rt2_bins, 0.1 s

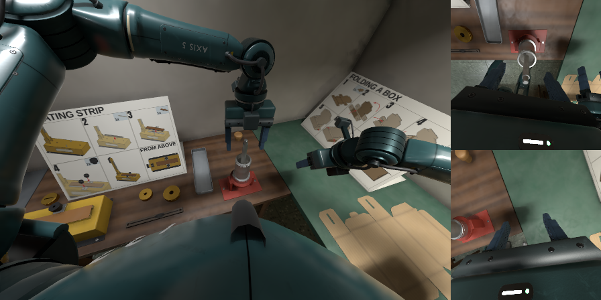R 428 -237 134, 46 11 -88, 23 -97 0, 68. L 403 -16 224, -13 -2 -99, 15 -99 0, 80. Base. Head 6 48. Camera 108 8 525, 67 7 -74, 10 -99 0

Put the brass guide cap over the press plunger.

0 128 128 128 128 128 128 97 128 128 128 128 128 128 51 128 128 128 128 128
